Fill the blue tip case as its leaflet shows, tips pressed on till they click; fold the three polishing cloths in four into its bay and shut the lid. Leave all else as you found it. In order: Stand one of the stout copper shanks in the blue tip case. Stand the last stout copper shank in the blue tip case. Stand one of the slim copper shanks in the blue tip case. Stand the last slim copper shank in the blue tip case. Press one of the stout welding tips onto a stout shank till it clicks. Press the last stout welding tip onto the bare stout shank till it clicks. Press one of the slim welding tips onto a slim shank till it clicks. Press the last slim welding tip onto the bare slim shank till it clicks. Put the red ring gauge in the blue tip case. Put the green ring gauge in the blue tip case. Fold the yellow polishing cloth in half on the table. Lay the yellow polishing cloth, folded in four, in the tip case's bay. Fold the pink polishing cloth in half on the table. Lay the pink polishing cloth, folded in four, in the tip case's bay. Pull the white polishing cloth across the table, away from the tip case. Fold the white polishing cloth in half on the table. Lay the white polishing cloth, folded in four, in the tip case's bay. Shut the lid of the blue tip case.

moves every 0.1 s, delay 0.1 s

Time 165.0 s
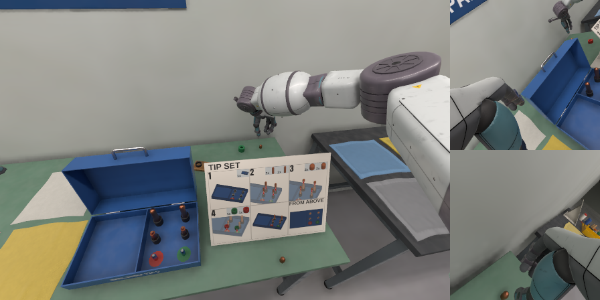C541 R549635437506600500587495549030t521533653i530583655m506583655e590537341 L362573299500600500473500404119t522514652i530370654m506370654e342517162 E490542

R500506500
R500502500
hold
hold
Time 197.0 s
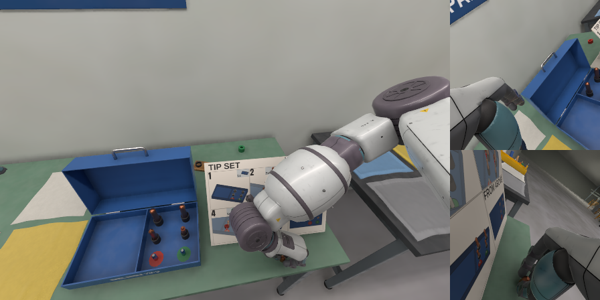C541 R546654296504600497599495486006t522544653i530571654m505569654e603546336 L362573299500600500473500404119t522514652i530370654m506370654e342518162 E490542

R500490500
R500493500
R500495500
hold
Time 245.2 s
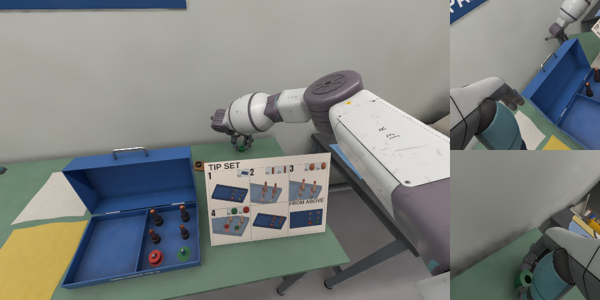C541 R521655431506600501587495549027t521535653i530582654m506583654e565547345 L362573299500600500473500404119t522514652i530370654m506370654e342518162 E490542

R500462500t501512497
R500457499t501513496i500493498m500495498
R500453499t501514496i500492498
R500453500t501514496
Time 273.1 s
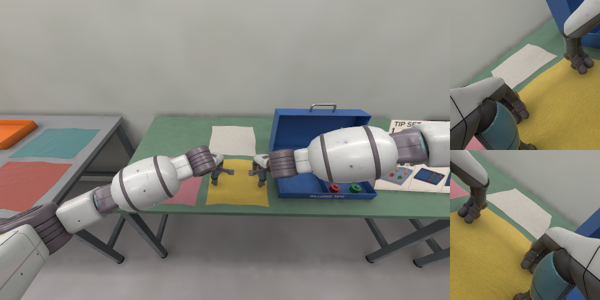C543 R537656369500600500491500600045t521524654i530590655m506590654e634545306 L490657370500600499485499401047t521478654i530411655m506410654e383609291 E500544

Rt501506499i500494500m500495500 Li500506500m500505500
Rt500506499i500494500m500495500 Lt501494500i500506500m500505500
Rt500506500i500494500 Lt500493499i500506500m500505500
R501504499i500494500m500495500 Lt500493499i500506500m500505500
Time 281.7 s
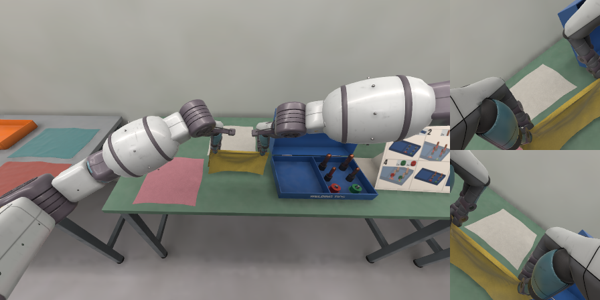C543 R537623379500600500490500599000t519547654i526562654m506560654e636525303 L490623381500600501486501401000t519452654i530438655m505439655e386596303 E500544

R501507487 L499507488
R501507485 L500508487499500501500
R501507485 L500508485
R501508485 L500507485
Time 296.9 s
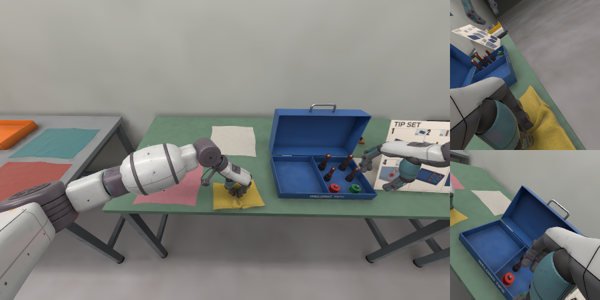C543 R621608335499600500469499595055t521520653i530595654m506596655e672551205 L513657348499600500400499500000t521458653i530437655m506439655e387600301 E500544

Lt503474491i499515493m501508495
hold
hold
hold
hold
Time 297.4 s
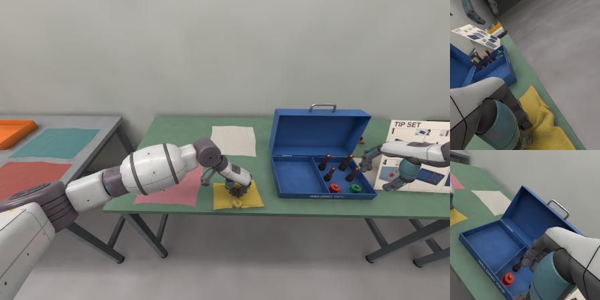C543 R621608335499600500469499595055t521520653i530595654m506596655e672551205 L513657348499600500400499500000t521456653i528436654m506439655e387600301 E500544

hold
hold
hold
hold
hold
hold
hold
L500505500
hold
L500504500
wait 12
L500503500
L500501500
L500496500
L500491500
L500486500
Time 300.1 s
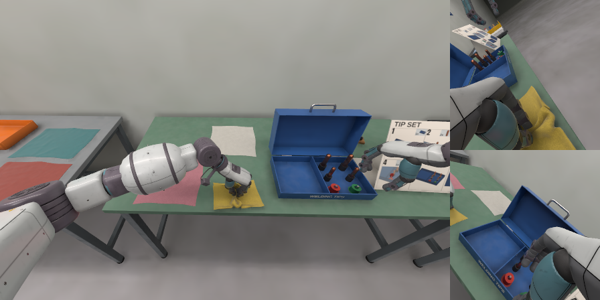C543 R621608335499600500469500595055t521520653i530595654m506596655e672551204 L513656348499600500400499500000t521456653i528436654m506439655e387600301 E500544

L500484500
L500483501500500499500
L500483500
L500484500
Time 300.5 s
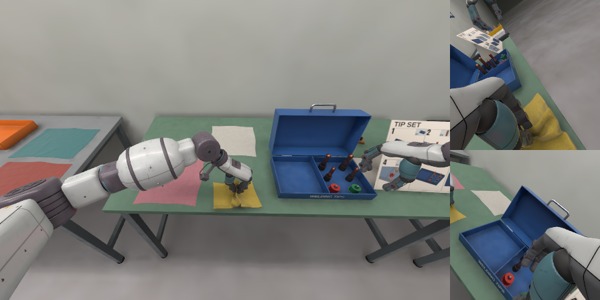C543 R621608335499600500469499595055t521520653i530595654m506596655e672551205 L513649348500600500400500500000t521456653i528436654m506439655e386597302 E500544

L500484501
L501484502
L502484502
L502484502
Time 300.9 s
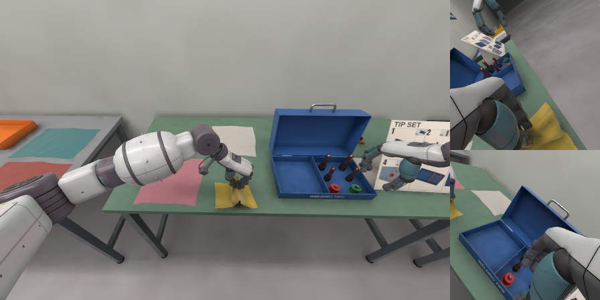C543 R621608335499600500469500595055t521520653i530595654m506596654e672551205 L513642348500600500400500500000t521456653i528436654m506439655e386595303 E500544

L502484503
L502484504
L503484504
L503485504
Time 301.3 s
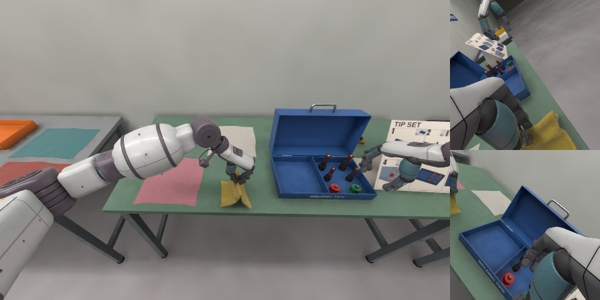C543 R621608335499600500469500595055t521520653i530595654m506596655e672551205 L514634350500600500400500500000t521456653i528436654m506439655e387592306 E500544

L503485504500501500500e502491508
L503485504
L504484504
L504484504
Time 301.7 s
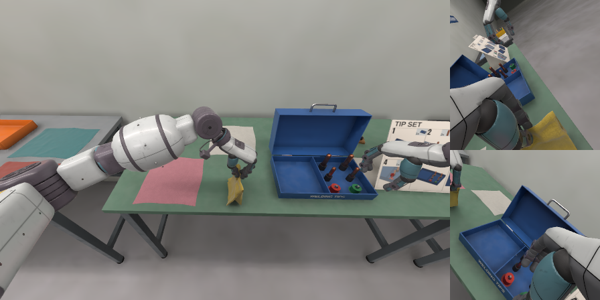C543 R621608335499600500469500595055t521520653i530595654m506596655e672551204 L515628351500600500400500501000t521456653i528436654m506439655e387588308 E500544

L503484505
L502486504
L502488503
L502492503
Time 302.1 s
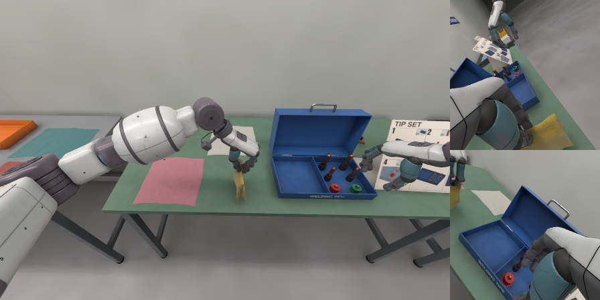C543 R621608335499600500469500595055t521520653i530595654m506596655e672551204 L516621353500600500400500501000t521456653i528436654m506439654e389585311 E500544

L501495502
hold
L500499500
L500500500
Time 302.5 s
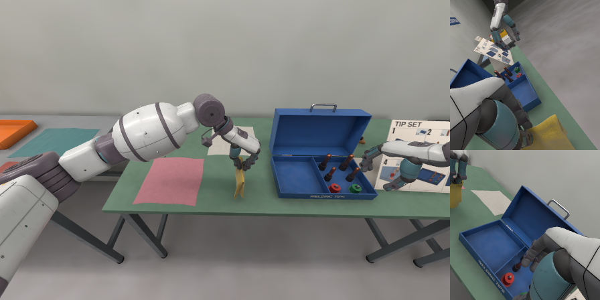C543 R621608335499600500469500595055t521520653i530595654m506596655e672551204 L517620354500600500400500501000t521456653i528436654m506439655e390585312 E500544

hold
hold
hold
hold
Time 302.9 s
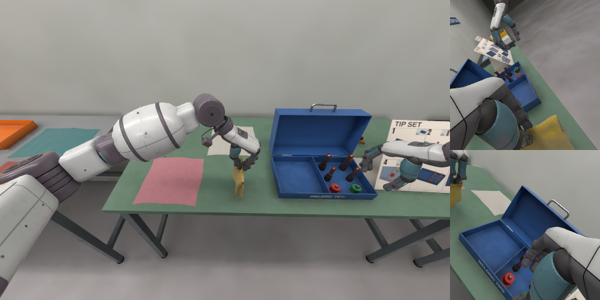C543 R621608335499600500469500595055t521520653i530595654m506596655e672551204 L517620354500600500400500501000t521456653i528436654m506439655e390585312 E500544

hold
hold
hold
hold
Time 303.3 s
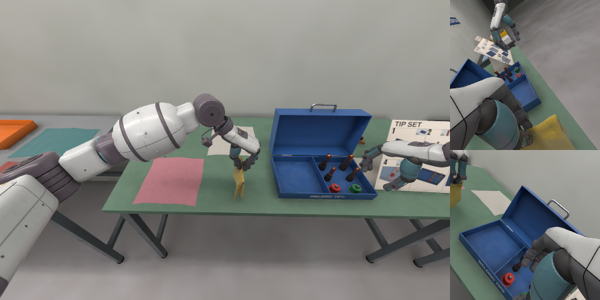C543 R621608335499600500469500595055t521520653i530595654m506596655e672551204 L517620354500600500400500501000t521456653i528436654m506439655e390585312 E500544

hold
hold
hold
hold
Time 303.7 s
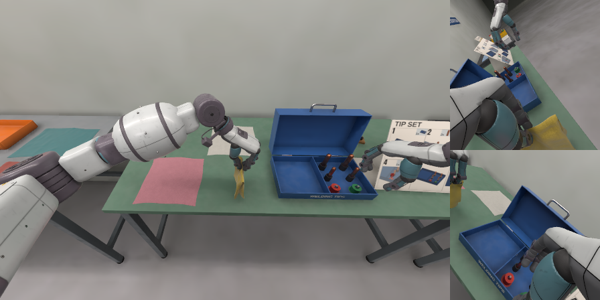C543 R621608335499600500469500595055t521520653i530595654m506596655e672551204 L517620354500600500400500501000t521456653i528436654m506439655e390585312 E500544

hold
hold
hold
hold
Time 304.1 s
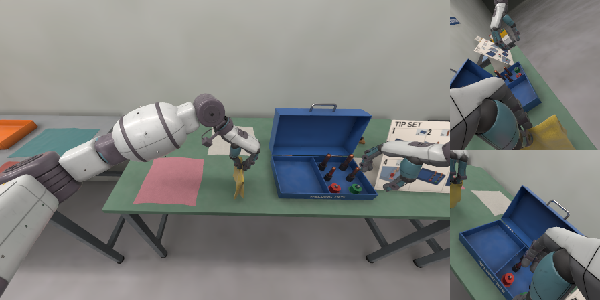C543 R621608335499600500469500595055t521520653i530595654m506596655e672551204 L517620354500600500400500501000t521456653i528436654m506439655e390585312 E500544

hold
hold
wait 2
L502500501
L504500503
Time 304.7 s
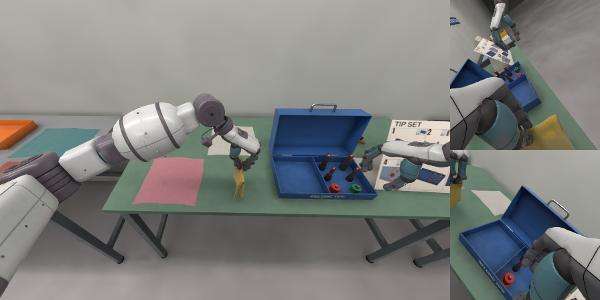C543 R621608335499600500469500595055t521520653i530595654m506596655e672551204 L517620354500600500400500501000t521456653i528436654m506439655e390585312 E500544

L507500505
L509499507
L512499509
L514499510
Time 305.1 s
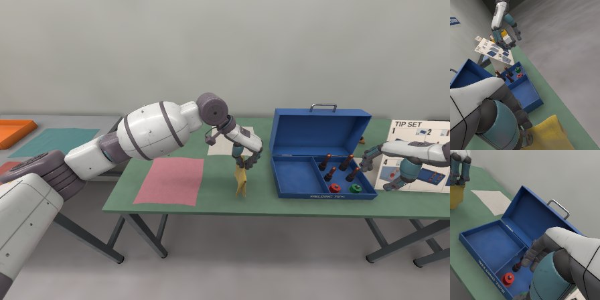C543 R621608335499600500469500595055t521520653i530595654m506596655e672551204 L519620356500600500400500501000t521456653i528436654m506439655e393585313 E500544

L515500510
L515499511501499500500
L515499510
L515499510
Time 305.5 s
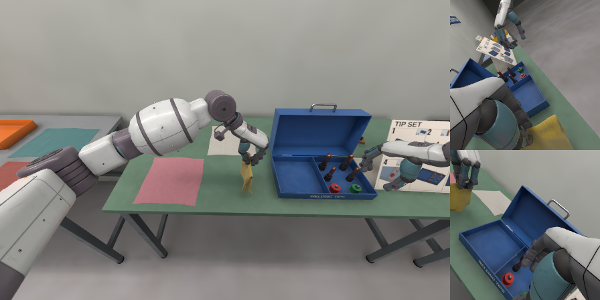C543 R621608335500600500469500595055t521520653i530595654m506596655e672551204 L525619360500600500400500500000t521456653i528436654m506439655e399585317 E500544

L515499510e515495508
L514499511
L515499509
L515501508
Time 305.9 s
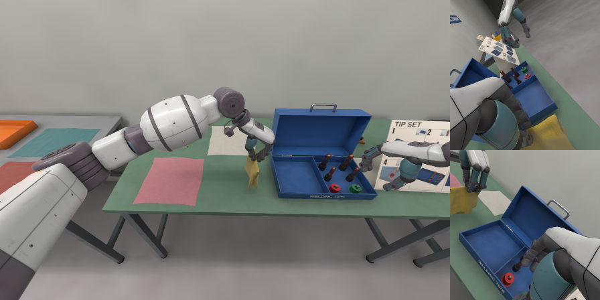C543 R621608335499600500469500595055t521520653i530595654m506596655e672551204 L532619365500600500400500500000t521456653i528436654m506439655e406583320 E500544

L516500507
L517500506
L518500505
L517501504
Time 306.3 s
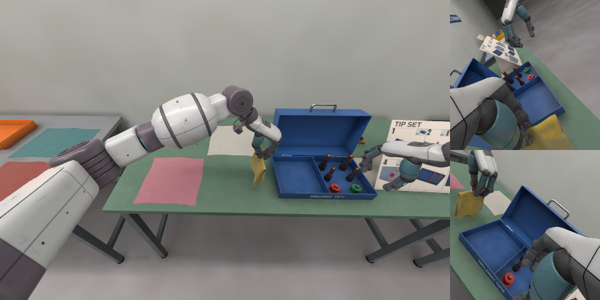C543 R621608335500600500469500595055t521520653i530595654m506596655e672551204 L538619368500600500400500500000t521456653i528436654m506439655e413583323 E500544

L517501503
L518502503
L518501503
L518502503
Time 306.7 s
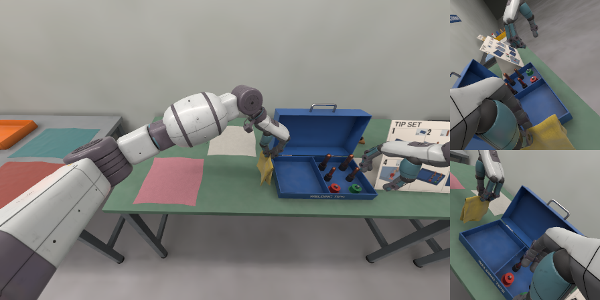C543 R621608335500600500469500595055t521520653i530595654m506596655e672551204 L546620369500600500400500500000t521456653i528436654m506439655e420583325 E500544

L518501503
L517502502e515497504
L517503502e515497504
L517505502
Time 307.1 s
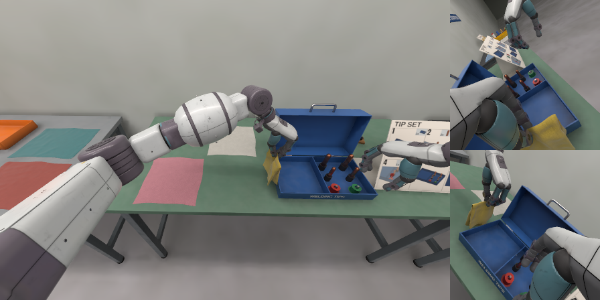C543 R621608335500600500469500595055t521520653i530595654m506596655e672551204 L553621371500600500400500500000t521456653i528436654m506439655e427583327 E500544

L517506501
L516507500
L516508500
L516509500
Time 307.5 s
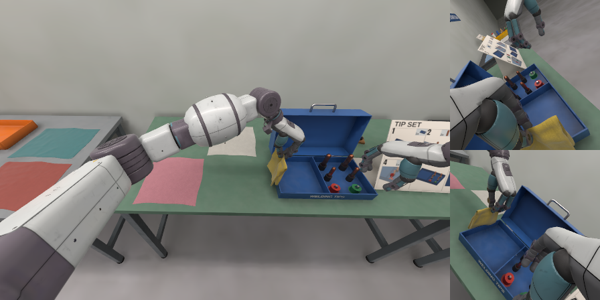C543 R621608335499600500469500595055t521520653i530595654m506596655e672551204 L560623371500600500400500500000t521456653i528436654m506439654e434583327 E500544

L516509500
L516509499500500500500
L515509500
L516509500
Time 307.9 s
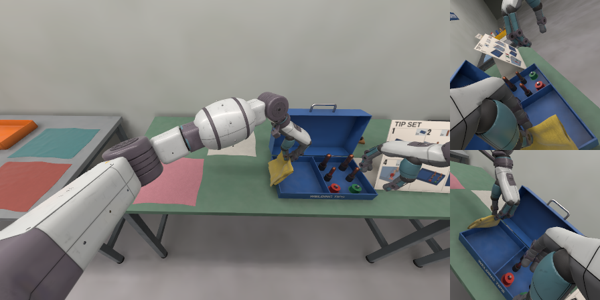C543 R621608335500600500469500595055t521520653i530595654m506596655e672551204 L567627371500600500400500500000t521456653i528436654m506439654e440585327 E500544

L515509500
L515509500
L515510500e513500500
L514511500
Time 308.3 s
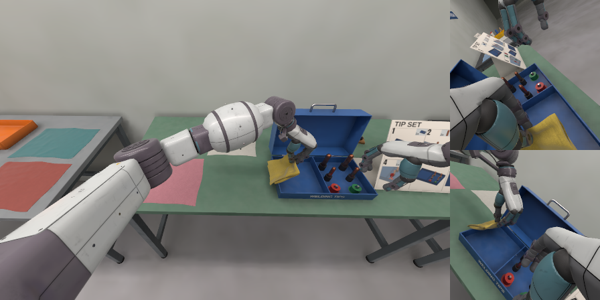C543 R621608335500600500469500595055t521520653i530595654m506596655e672551204 L574631371500600500400500500000t521456653i528436654m506439654e447586327 E500544

L514511500
L514512500
L514512500
L513512499
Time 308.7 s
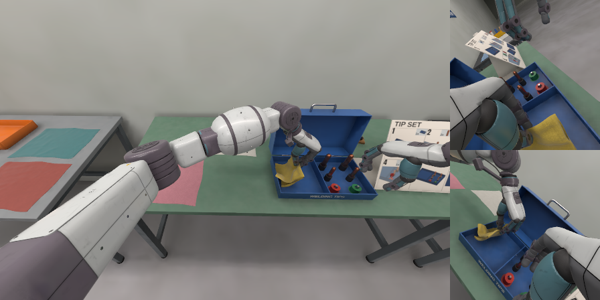C543 R621608335500600500469500595055t521520653i530595654m506596655e672551204 L580636372500600500400500500000t521456653i528436654m506439654e453587327 E500544

L513512499
L514512500
L514512500e512496501
L513512500e510489504
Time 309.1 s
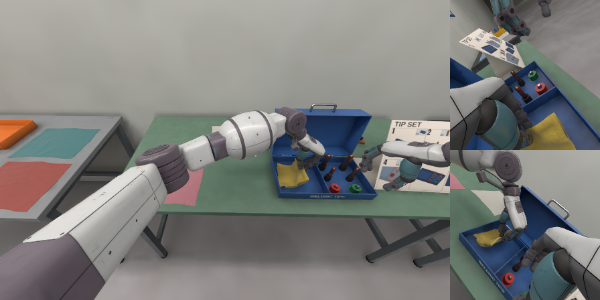C543 R621608335500600500469500595055t521520653i530595654m506596655e672551204 L586641371500600500400500500000t521456653i528436654m506439654e459589325 E500544

L513511500e510486504
L512512500e511488503
L512511500e512494500
L510510499e511501498
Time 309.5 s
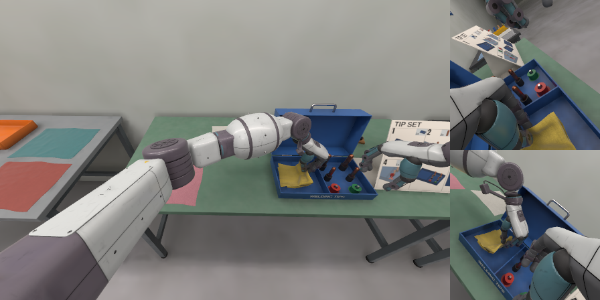C543 R621608335499600500469500595055t521520653i530595654m506596655e672551204 L592647372500600500400500500000t521456653i528436654m506439654e465584327 E500544

L507507500e508502498
L504505500
L502502500
hold
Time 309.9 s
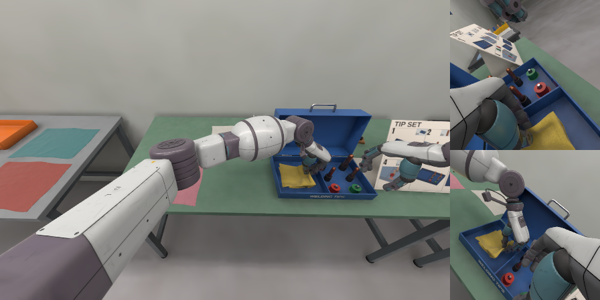C543 R621608335499600500469500595055t521520653i530595654m506596655e672551204 L594649372500600500400500500000t521456653i528436654m506439654e468584326 E500544

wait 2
Lt503479493i501513495m501506497
Lt502491497i501500499m500495499
Lt501506499i501486500m500487500
Lt500511500i500483501m500482500
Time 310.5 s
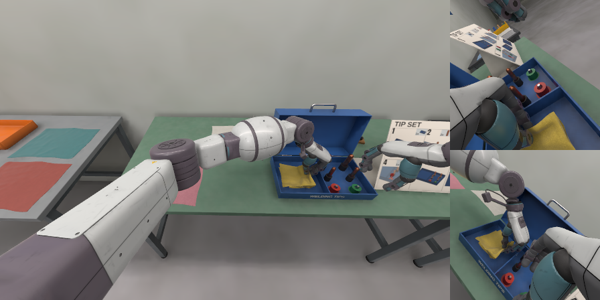C543 R621608335499600500469500595055t521520653i530595654m506596655e672551204 L595649371500600500400500500000t521455653i530436655m506437655e468584326 E500544

Lt500514501i500482500m500483500
Lt500508501i500491500m500490500
Li500498500
Li500501500m500495501
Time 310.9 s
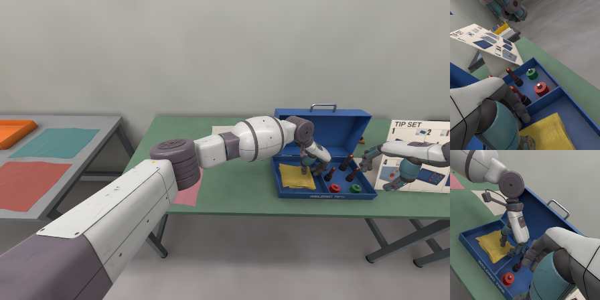C543 R621608335499600500469500595055t521520653i530595654m506596655e672551204 L594649372500600500400500500027t521467653i530417655m506421653e468584326 E500544

Lt500499500m500495502
hold
Lm500494502
hold
Lm500494501
hold
Lm499494502
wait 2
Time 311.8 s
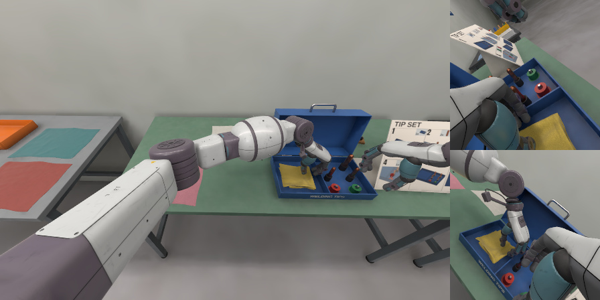C543 R621608335499600500469500595055t521520653i530595654m506596655e672551205 L595649372501600501400501500028t522466653i530418655m506417655e467584326 E500544

hold
L501500500
L501497500m500497501e501490504
L501492500499500501500e500482507
L500486501e499483507
L499482500m500502499e498487505
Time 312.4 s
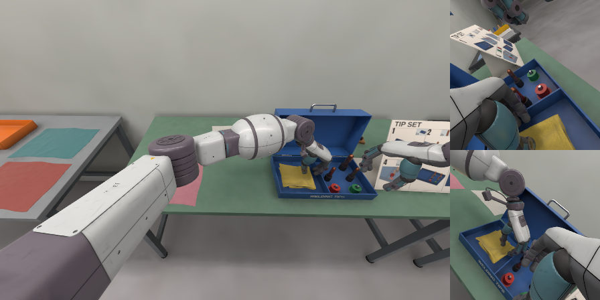C543 R621608335499600500469500595055t521520653i530595654m506596655e672551204 L595647371500600500400500500030t522466653i530418655m505414656e467581327 E500544

L498480500m500503499
L498479499
L497480499m500502499
L496479500
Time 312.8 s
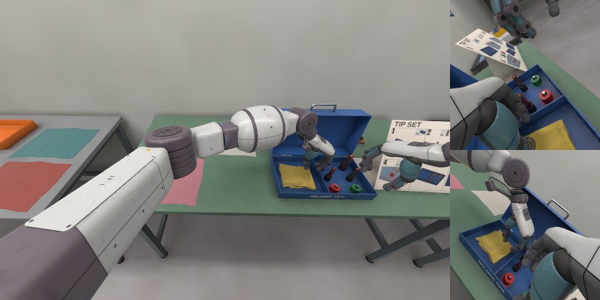C543 R621608335499600500469500595055t521520653i530595654m506596655e672551204 L594639371500600500400500500029t521466653i530418655m505416655e466576329 E500544

L496480500
L496480499
L496480498e495487505
L496482499
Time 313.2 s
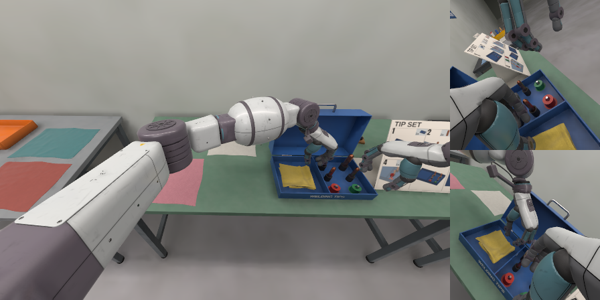C543 R621608335499600500469500595055t521520653i530595654m506596655e672551204 L592629371500600500400500500028t522466653i530418655m505418654e462570331 E500544

L497485499
L498489500
L499493501
L499497500
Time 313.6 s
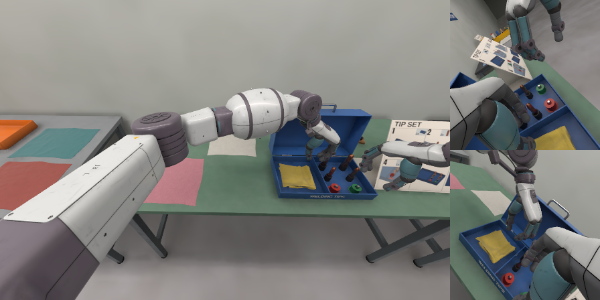C543 R621608335499600500469500595055t521520653i530595654m506596655e672551204 L591624371500600500400500500028t521466653i530418655m505418654e461568332 E500544

hold
L500500500
hold
L500500500t500502500i500498500m500498500
R496500500 L496500499t500506500i500494500m500495500
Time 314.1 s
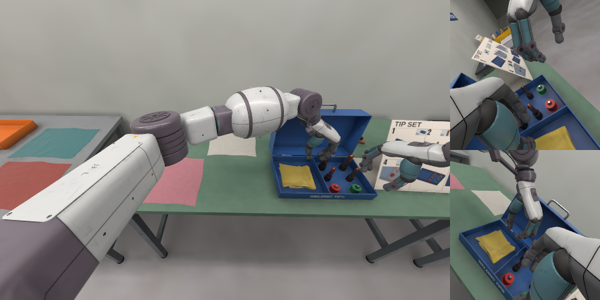C543 R621608335499600500469500595055t521520653i530595654m506596655e672551204 L591623371500600500400500500028t522466653i530418655m505417654e461568332 E500544

R490501500 L490499499500498500500t500509500i500491500m500491500
R481502500 L479498498500496500500t500511500i500490500m500490500
R472502500 L469496498500494500500i500492500m500492500e465496503
R464502500500501499500 L461495497499493500500t500505500e456494502
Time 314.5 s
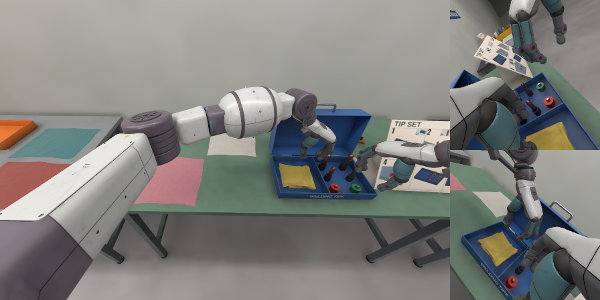C543 R613609335499600500469499595055t521520653i530595654m506596655e672549207 L583622370499600500400499494051t521477653i530406655m505406654e451567333 E500544

R459502501 L457494496499492500500e452495500
R458504501499501500500 L455496495500491500500e451496498
R458504501499501500500 L455495496500491500500e451496496
R459504502500502500500 L455495496499491500500e453495494
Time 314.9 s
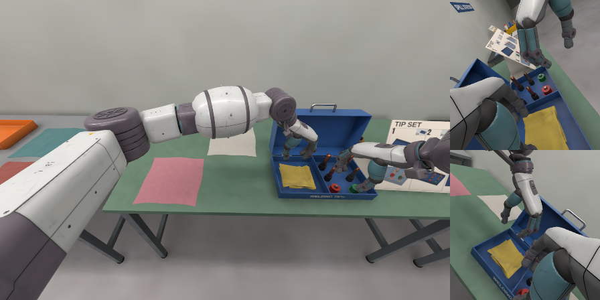C543 R598610335500600500471500596055t521520653i530595654m506596655e673546216 L567621368500600500401500483054t521479653i530405655m505405654e435566333 E500544

R459505504 L455495496499492500500e455496492
R459506506500501500500 L455495496500492500500e456495490
R459507508500501500500 L455496496499491500500e457496489
R459507509500501500500 L455499497499490500500e458497487
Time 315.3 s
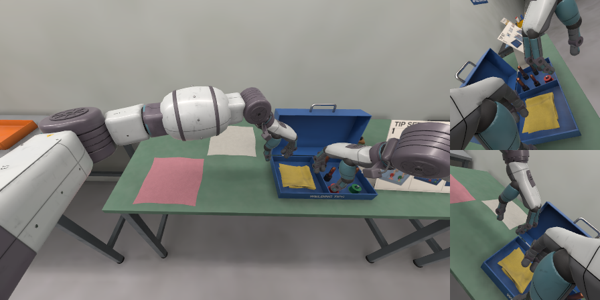C543 R581612337500600500473500596055t521520653i530595654m506596654e672540232 L547618366500600500404500471054t521479653i530405655m505405654e415564330 E500544

R460508509500501500500 L455501499499490501500
R460507508500501500500 L455502500500489501500
R460508508500502500500 L455504500500489500500
R459507509e480489552 L455505500500489500500e462500480
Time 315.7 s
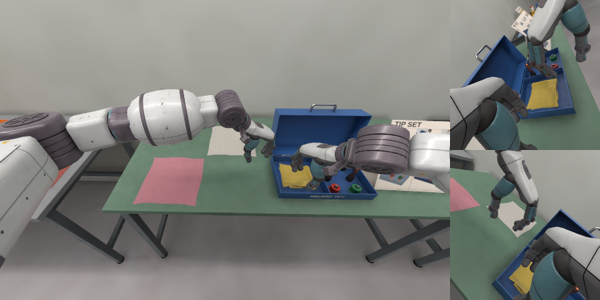C543 R564615340500600499475501597055t521520653i530595654m506596655e667534253 L528619365500600500410500456054t521479653i530405655m505405654e397563323 E500544

R459507509501501500500e477490551 L455505501499488501500e464498480
R460507509501501500500e475493549 L455505501499488501500e465498479
R460508508500502500500e473497548 L455506500500488500500e466500477
R460507508e470498547 L455505500500489500500
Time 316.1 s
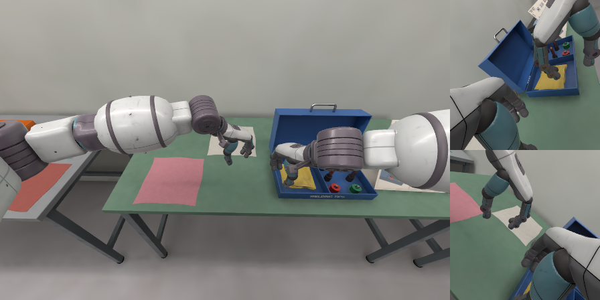C543 R546618344500600500477500597055t521520653i530595654m506596655e658530275 L509621365500600500419500441054t521479653i530405655m505405654e382563314 E500544

R460507509500501500500e468500545 L455505500500489500500
R460507509500501500500e466501543 L455504501500488501500
R460507508501502500500e465502541 L455505501500488501500
R460507508e463502539 L455505500500489500500
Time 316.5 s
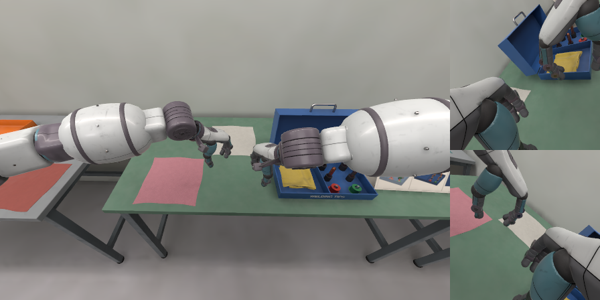C543 R529622348501600499480501598055t521520653i530595654m506596655e644530295 L490623365500600500431500428054t521479653i530405655m505405654e368563303 E500544

R460508508500501500500 L455506500499489500500
R460509509500501500500 L455504500499488500500
R460509510 L455504501500488501500
R462512510500502500500 L455505500500488501500e477495472
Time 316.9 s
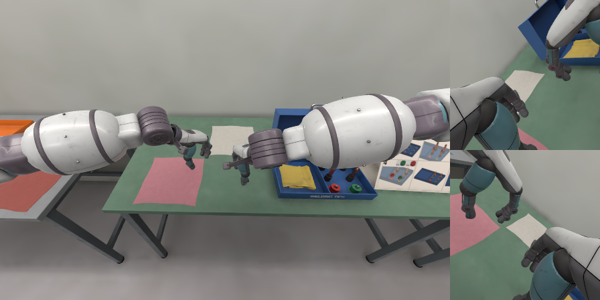C543 R512625351501600500482501598055t521520653i530595654m506596655e628531310 L471625365500600499444500417054t521479653i530405655m505405654e356563291 E500544

R463514510 L455505501500489500500e479493472
R464516511501502501500 L455507501500489500500e481495472
R464517511 L456510502500489501500e482497473
R465519511501502500500 L458515502500490501500e486499476
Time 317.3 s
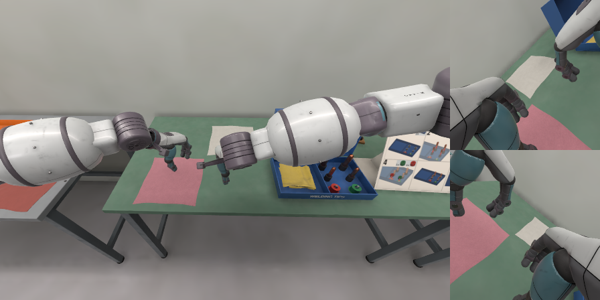C543 R496631356500600499484501599055t521520653i530595654m506596654e612536322 L452628366500600499459500409054t521479653i530405655m505405654e347561278 E500544

R464519512 L460519503500491500500e488500478
R464518512500502500500 L461522504500492500500e490501480
R464519511 L462525504500492500500e491502482
R464517511501502501500 L462523505501492501500
